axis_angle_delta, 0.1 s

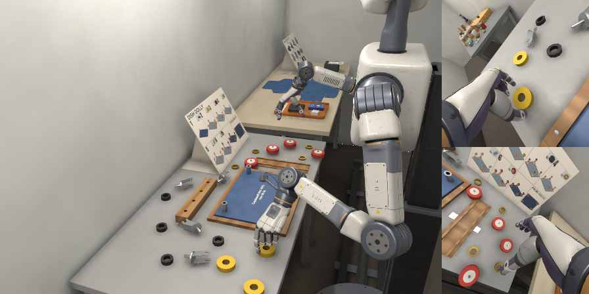R 428 -425 186, -24 0 -97, 97 2 -24, 96, tips 15 -12 123, 21 106 124, 4 106 125, -13 107 122, -28 104 102. L 333 300 37, 0 0 -100, -38 -92 0, 45, tips 15 -5 124, 15 -87 125, 6 -43 74, -10 -40 66, -21 -39 59. Base. Camera 78 1219 847, 36 -82 -44, -92 -38 -4

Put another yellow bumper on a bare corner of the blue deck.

right position: 0.0 0.0 0.0
left position: 0.2 0.0 -1.6; rotation: -0.36 -0.92 -0.16 0.2; gripper: 4.5; thumb: 0.0 0.0 0.0; index: 0.0 0.0 0.0; middle: 0.0 -0.1 -0.1; ring: 0.0 0.0 0.0; little: 0.0 0.0 0.0
base: 0.0 0.0 0.0
